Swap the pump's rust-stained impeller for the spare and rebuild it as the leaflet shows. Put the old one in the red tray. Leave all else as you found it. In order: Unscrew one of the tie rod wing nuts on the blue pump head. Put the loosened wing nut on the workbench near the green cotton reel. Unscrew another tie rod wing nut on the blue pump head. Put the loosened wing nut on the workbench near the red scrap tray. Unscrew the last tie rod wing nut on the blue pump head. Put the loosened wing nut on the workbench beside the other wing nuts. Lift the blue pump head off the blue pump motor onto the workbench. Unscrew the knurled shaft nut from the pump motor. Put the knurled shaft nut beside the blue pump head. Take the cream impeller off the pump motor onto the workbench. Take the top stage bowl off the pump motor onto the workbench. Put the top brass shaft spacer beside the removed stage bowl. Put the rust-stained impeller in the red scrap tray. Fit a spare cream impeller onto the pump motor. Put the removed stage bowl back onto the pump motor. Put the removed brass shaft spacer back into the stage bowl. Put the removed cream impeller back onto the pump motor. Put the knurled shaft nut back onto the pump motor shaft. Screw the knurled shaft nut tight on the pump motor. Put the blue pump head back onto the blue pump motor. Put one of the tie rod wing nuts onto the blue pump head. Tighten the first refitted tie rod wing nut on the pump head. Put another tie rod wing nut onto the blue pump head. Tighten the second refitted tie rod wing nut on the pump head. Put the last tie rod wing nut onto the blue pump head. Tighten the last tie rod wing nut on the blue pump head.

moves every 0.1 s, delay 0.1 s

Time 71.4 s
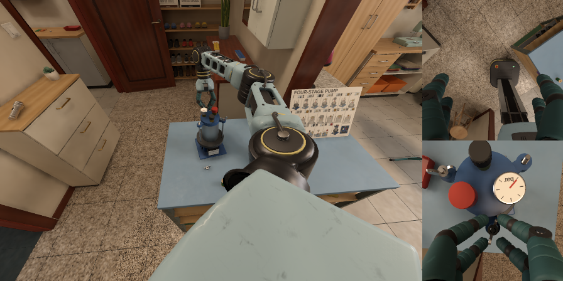C550 R492613403506597475406498467010t519487631i519514632m481513631r481486631e531560353 L391537249500600500555500583112t519566631i519434631m481434631r481566631e418501180 E443550

R500499498495426519500i500496499
R501499498495426520500
R501499498495426520500i500497498e499497501
R501497498495430518500
R501488499497453512500
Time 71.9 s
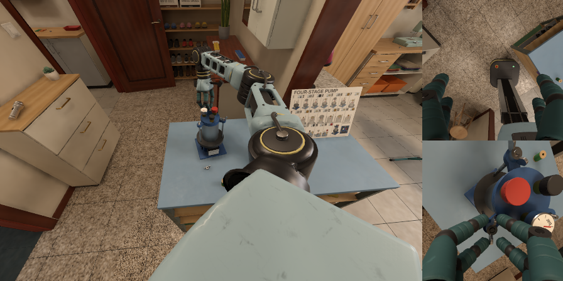C550 R492613403506597475470478407009t519487631i519513631m481513631r481488631e531560353 L391537249500600500555500583112t519566631i519434631m481434631r481566631e418501180 E443550

R501480499499483504500
R500481499502520495500
R500487498504549487500i500501501r500501500
R500494497505567482500r500499500
R500497498505576480500r500498501
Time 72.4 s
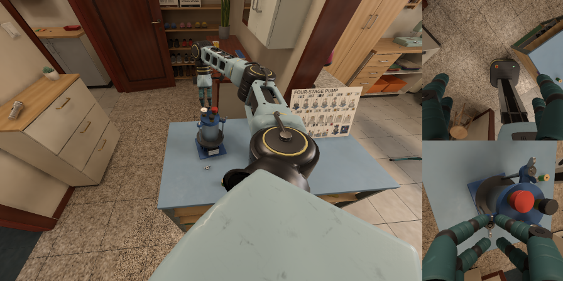C550 R492608404506597475488476404007t519487631i519511630m481513631r481490631e531558353 L391536249500600500555500583112t519566631i519434631m481434631r481566631e418501180 E443550

R500499498505578480500
R501499498506579480500r500499500
R501499498506579480500e499499501
R501499498506580479500
R500499498505580480500
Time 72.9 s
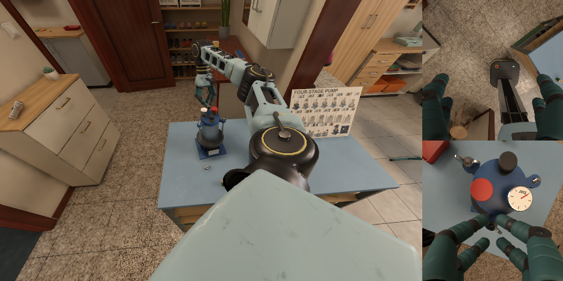C550 R492608403507597475407497463008t519487631i519512631m481513631r481488631e531559353 L391536249500600500555500583112t519566631i519434631m481434631r481566631e418501180 E443550

R500499498505580480500
R500499498505580480500
R501499498506580479500e499497501
R501499498506579479500
R501500498506576480500
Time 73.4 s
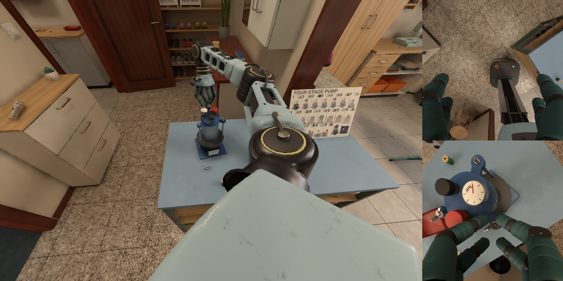C550 R492608403506597475434523572008t519487631i519512631m481513631r481488631e531558353 L391537249500600500555500583112t519566631i519434631m481434631r481566631e418501180 E443550

R501509498504561484500
R500517498503539490500
R500517498500502500500
R500511498498468509500
R501504498496443515500
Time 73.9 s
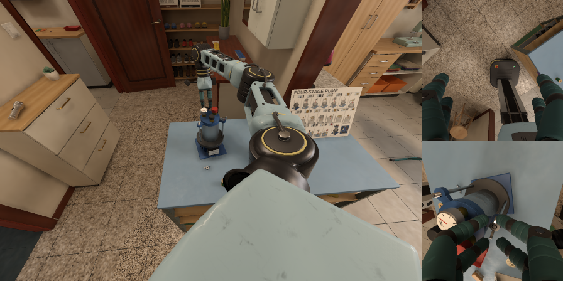C550 R492612403507597475491526596009t519487631i519512631m481513631r481488631e531559353 L391537249500600500555500583112t519566631i519434631m481434631r481566631e418501180 E443550

R501501498496432518500
R501500499495427519500
R500499499495426519500
R500499499495426519500e497499500
R500499498495426519500
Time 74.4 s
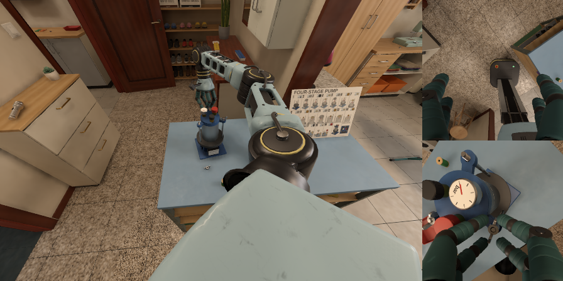C550 R492613404506597475418519553010t519487631i519514631m481513631r481486631e531560353 L391537249500600500555500583112t519566631i519434631m481434631r481566631e418501180 E443550

R500499498495426520500r500503500
R500499498495425520500i500498499
R501499498495425520500
R501499498495425519500i500497499r500504499
R501499498495426519500e498497500
